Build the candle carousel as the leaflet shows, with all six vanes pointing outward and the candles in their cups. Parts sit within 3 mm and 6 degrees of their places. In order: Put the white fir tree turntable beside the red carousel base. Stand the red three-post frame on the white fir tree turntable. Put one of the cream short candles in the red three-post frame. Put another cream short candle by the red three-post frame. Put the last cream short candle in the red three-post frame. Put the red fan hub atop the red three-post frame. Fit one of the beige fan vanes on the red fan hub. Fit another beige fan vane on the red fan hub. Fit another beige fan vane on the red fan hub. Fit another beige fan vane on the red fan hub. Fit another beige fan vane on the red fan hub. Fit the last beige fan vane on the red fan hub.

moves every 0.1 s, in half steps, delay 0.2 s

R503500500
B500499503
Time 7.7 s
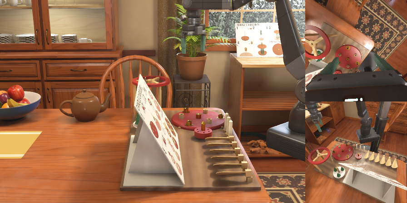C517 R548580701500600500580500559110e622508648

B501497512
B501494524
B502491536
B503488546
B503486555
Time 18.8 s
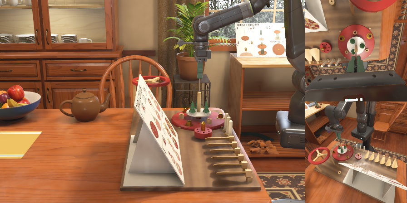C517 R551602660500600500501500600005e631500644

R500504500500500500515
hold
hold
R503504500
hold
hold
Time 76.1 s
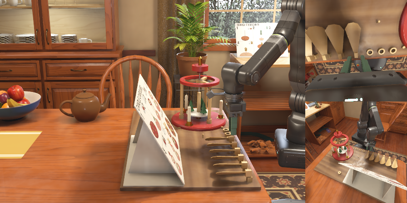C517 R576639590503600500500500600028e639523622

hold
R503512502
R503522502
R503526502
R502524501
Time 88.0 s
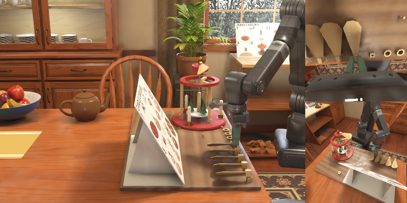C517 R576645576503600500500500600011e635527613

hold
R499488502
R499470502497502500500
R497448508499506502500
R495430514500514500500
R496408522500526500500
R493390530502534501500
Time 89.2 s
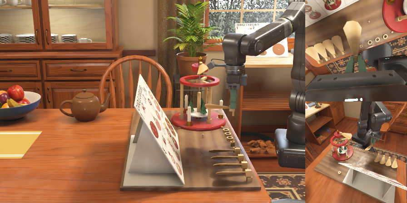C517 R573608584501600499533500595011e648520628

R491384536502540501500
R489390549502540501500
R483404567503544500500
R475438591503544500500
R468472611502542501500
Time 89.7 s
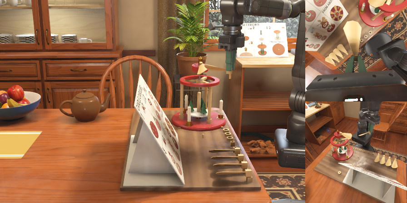C517 R571575595500600500566500575011e654518635

R467492620500540500500
R467500622503540500500
R466504624503540500500
R466504624503538500500
R466504624503538500500
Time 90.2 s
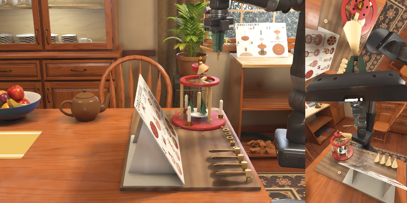C517 R562566627501600501592499540011e652518640

R467508622503538500500
R469514616503536500500
R473522601503532500500
R484532563502520501500
R494538525502508501500
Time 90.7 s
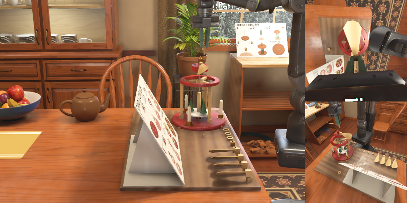C517 R553567660502600501600498505011e642520645

R499526504
hold
hold
hold
hold
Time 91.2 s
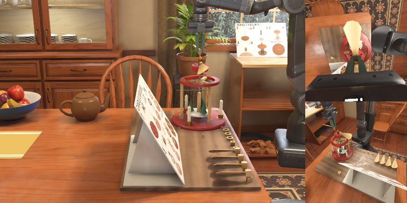C517 R551573666502600502600498499011e641520645

hold
R502502497
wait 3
R503520502500500503500
R502536504502500504500
R500532503
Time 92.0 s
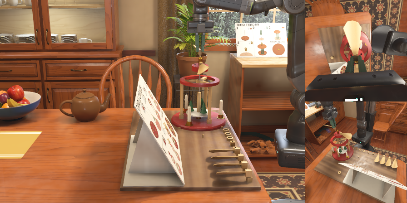C517 R551573665502600502600498499011e641520645

R502520501
R502514501499500502500
R502512501497500500500
R500512503494500501500
R501514506493500500500
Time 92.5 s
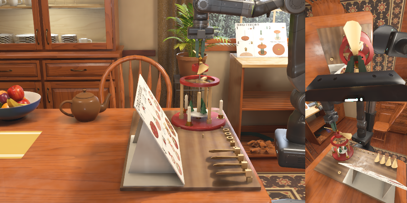C517 R551580666500600502600500499011e642520645

R501514506491500498500
R500514503491498498500
R502512501493498500500
R503508502
R502504501
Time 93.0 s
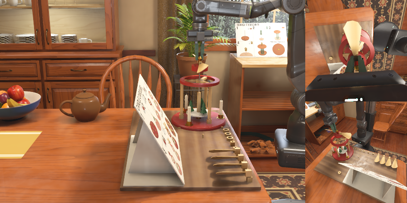C517 R551583667501600495600499500011e640520646

hold
hold
hold
R503502500500500500510
R503502500500500500503
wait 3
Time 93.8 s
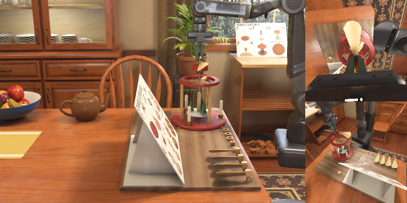C517 R551584667501600494600499500011e640520647

hold
hold
hold
R502486501
R502470501
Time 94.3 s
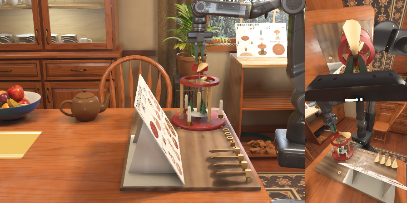C517 R551584667501600494600499500014e640520647

R504454491500490500500
R507446473500478500514
R516464435502470501500
R525492402502464501500
R530502385502460501500
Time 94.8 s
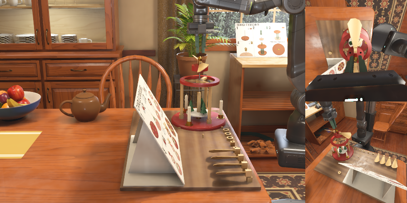C517 R552573663501600494599499511015e641520646

R528504384500460500500
R527508386500462500500
R526514387500462500500
R526528390502460501500
R527544396500458503500
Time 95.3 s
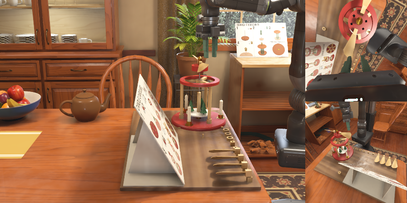C517 R559574631502600497589499546028e650519641

R524564403499458502500
R522578412500460500500
R520584418500462500500
R520584418499462502500
R520586418499460502500
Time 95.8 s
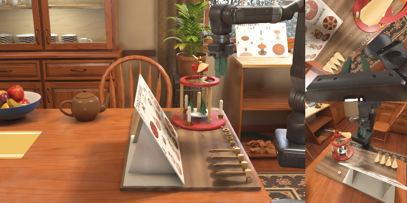C517 R565590604502600499564499577028e651519636

R520586418499460502500
R522584419499462502500
R522584419499462502500
R519584420499462502500
R518584421499462502500
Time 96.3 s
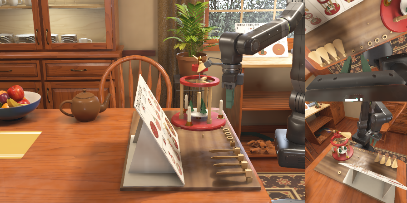C517 R571615579501600500528499596028e644522623

R518584431497468500500
R514582448498476499500
R509566472500486497500
R504544491498494496500
R502522501
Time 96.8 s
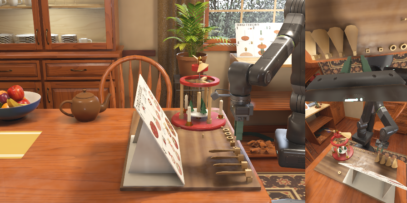C517 R575635563501600501502499600028e637527611

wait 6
R500500503
hold
hold
hold
R500512500
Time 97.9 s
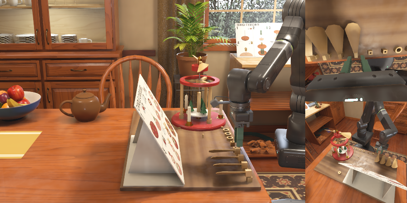C517 R575639562503600500501500600028e635529608

R503524500
R503530500502498501500
R502526501
R500516503
hold
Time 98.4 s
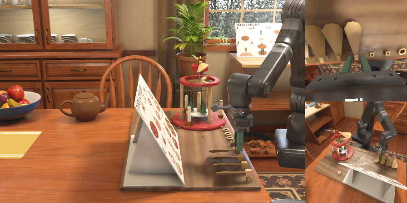C517 R575644562502600501500499600028e633530605

hold
R502500501500500500472
hold
hold
hold
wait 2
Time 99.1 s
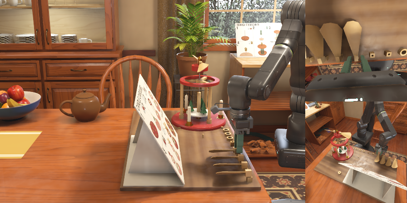C517 R576645562502600501500499600012e633530605

hold
hold
hold
R499488502
R500472503
R497456510499498502500
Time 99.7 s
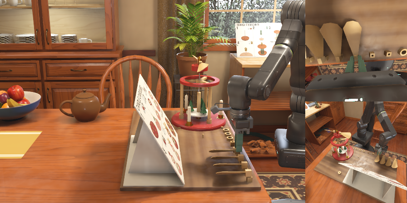C517 R576645562502600501500499600011e633530605

R495446524499496502500
R488430546500492500500
R485418564501488498500
R484412573501488498500
R484410573500488500500
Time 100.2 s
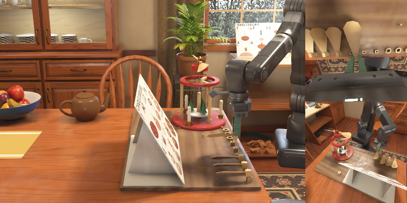C517 R573629569502600500495500600011e638526613

R483410574502486501500
R483410574503486500500
R484410575503488500500
R483410574500488500500
R483410574500486500500
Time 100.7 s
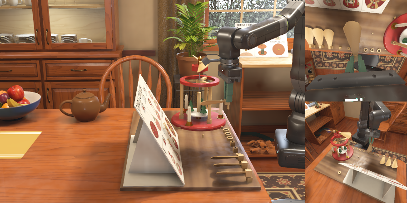C517 R569604589502600501483499599011e646520628

R483410574503486500500
R483410574503486500500
R483414574500486500500
R477424582500486500500
R471438593503486500500
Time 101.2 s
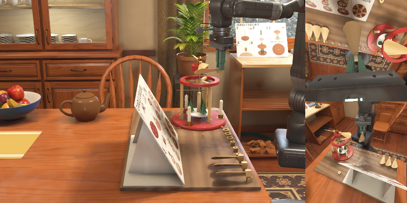C517 R564578610502600501470499595011e651519636

R463464602503486500500
R456484607502488501500
R452496609502488501500
R453504607502486501500
R458518598502488501500
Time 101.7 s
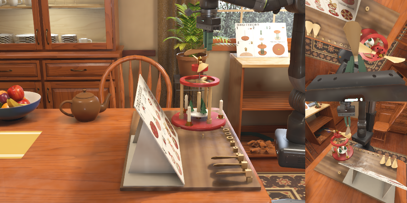C517 R554566637502600502458499591011e646519639

R465528581502490501500
R480536547
R493536517
R502522501
hold
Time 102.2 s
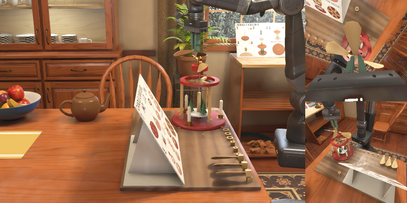C517 R545573657501600502450499587011e636522643

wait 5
R503502500
hold
hold
R500520500
R500534500498500499500
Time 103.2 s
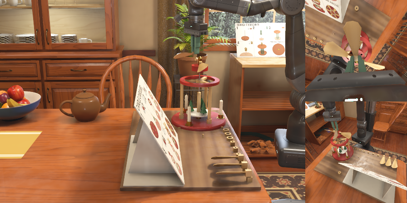C517 R545573657501600503450498587011e636522643

R502530501
R502518501
R502514501
R500514500
R501512498501500498500
